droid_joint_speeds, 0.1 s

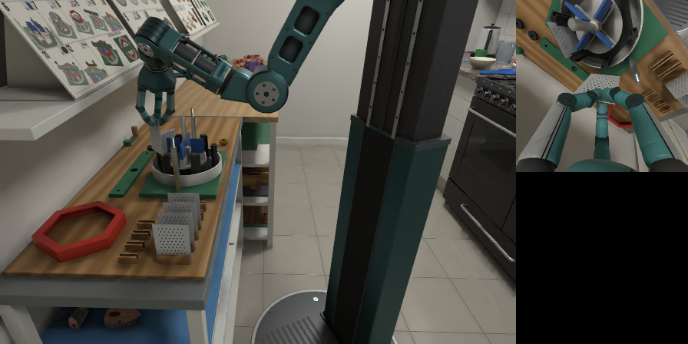R joints 29 19 101 -44 -95 -115, 429 -297 226, 11 -17 -98, 27 95 -14, 0, tips 0 -6 151, 6 3 152, -10 6 152. Torso joints 836. Base. Camera 525 600 527, -35 -81 -47, -92 40 0

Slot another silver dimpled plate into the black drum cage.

[0.20, 0.25, -0.48, -0.12, -0.05, 0.30, 0.87, 0.000, 0.000, 0.000, 0.000, 0.000, 0.000, 0.000, 0.000, 0.000, 0.000, 0.000, 0.000, 0.00]
